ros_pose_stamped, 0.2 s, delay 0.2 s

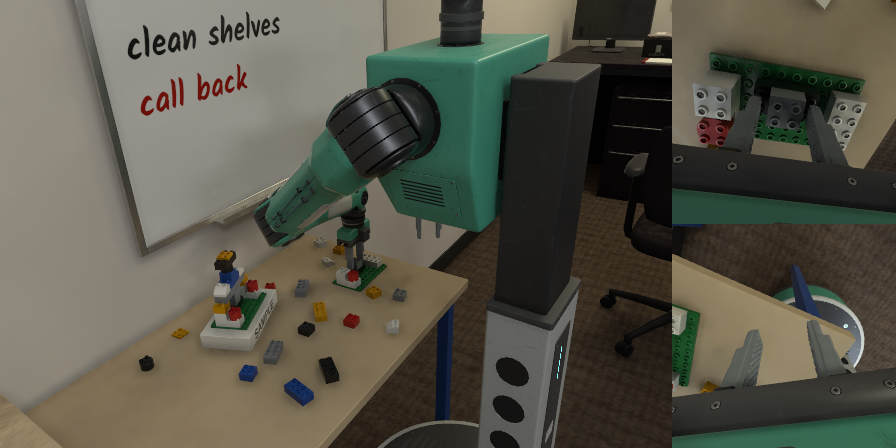R 296 -339 108, -1 1 -100, -80 -60 0, 44. L 453 -181 47, 0 0 -100, 8 -100 0, 44. Base. Camera -375 888 817, 58 -69 -43, -79 -62 -6
right_pose: {position: {x: 0.2962, y: -0.3392, z: 0.1084}, orientation: {x: -0.894, y: 0.448, z: 0.007, w: 0.004}}
right_gripper: {position: 0.0436}
left_pose: {position: {x: 0.4530, y: -0.1805, z: 0.0473}, orientation: {x: -0.999, y: -0.039, z: -0.002, w: 0.000}}
left_gripper: {position: 0.0436}
base: {forward: 0.0000, left: 0.0000, turn_left: 0.000}

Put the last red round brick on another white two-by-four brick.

right_pose: {position: {x: 0.2964, y: -0.3393, z: 0.1083}, orientation: {x: -0.894, y: 0.448, z: 0.007, w: 0.003}}
left_pose: {position: {x: 0.4708, y: -0.1558, z: 0.0761}, orientation: {x: -0.999, y: 0.042, z: -0.022, w: 0.000}}
base: {forward: -0.0001, left: 0.0000, turn_left: 0.000}
